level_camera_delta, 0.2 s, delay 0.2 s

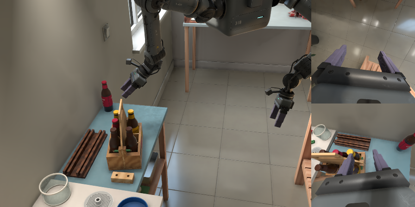R -202 804 1321, -73 68 -12, -17 -1 99, 56. L 523 953 1226, -29 94 -20, 12 25 96, 94. Camera 1074, -3 56 83, 100 6 0

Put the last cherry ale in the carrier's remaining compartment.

R455509587500506502500 L500500500
